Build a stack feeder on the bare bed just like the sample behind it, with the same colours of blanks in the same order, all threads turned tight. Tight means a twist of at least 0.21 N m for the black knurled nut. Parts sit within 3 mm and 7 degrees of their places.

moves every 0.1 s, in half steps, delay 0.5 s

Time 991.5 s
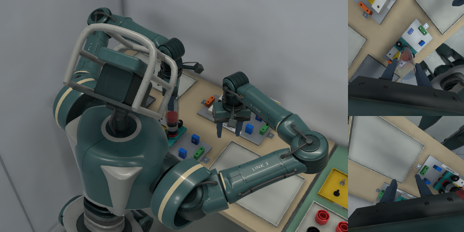C547 R548758479500600501401500489049e587699414 L503747502500600499489499401047e446702551

L499512498
L499512498
L500510500
L500510500
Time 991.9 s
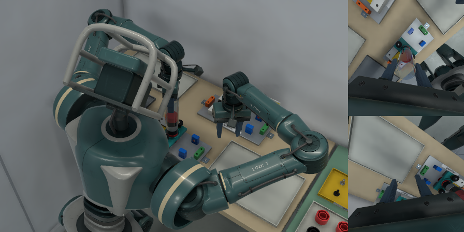C547 R548758479500600501401500489049e587699414 L503749502500600499489499401047e446703551

L500510500
L500512500
L500512500
L500512500
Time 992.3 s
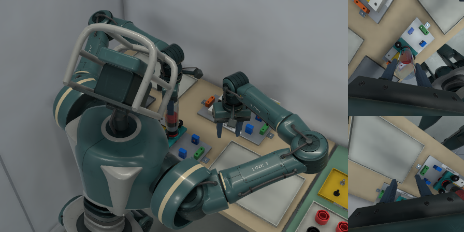C547 R548758479500600501401500489049e587699414 L503752502500600499489499401047e446705552

L500512500
L500512500
L500512500
L500514500
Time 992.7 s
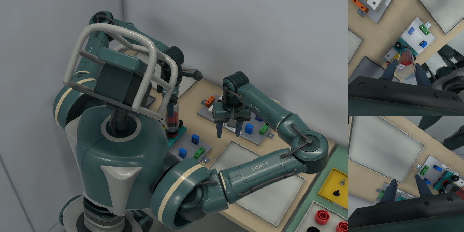C547 R548758479500600501401500489049e587699414 L503754502500600499489499401047e446706552

L500500500
hold
hold
hold
